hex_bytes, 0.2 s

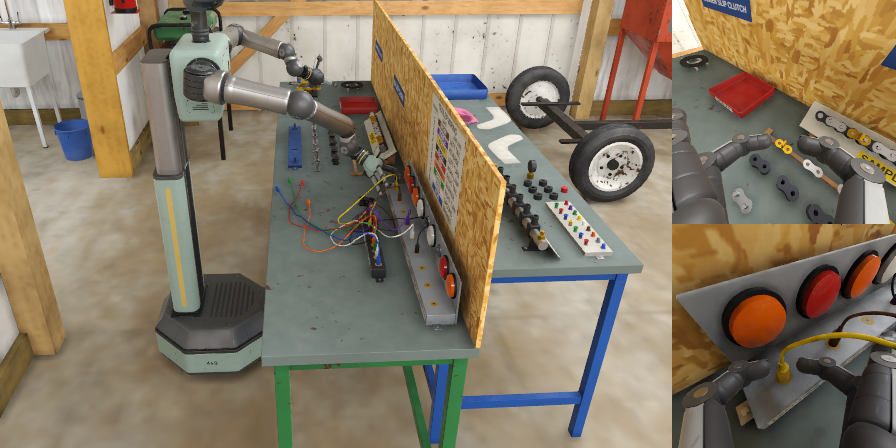R 237 992 2070, 78 46 -42, -46 -2 -89, 25, tips 0 -23 129, 23 101 131, 0 20 131, -23 101 131. L -16 830 2804, 70 47 54, 61 -1 -79, 25, tips 0 23 129, 23 -102 129, 0 -20 131, -23 -103 129. Base. Camera 1057, 0 49 87, 100 0 0

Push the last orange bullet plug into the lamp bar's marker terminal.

7C98056E08017ED7FECCA800800800800800800800800800800800800800800800800800800CC6800800800800800800800800800800800800800800800
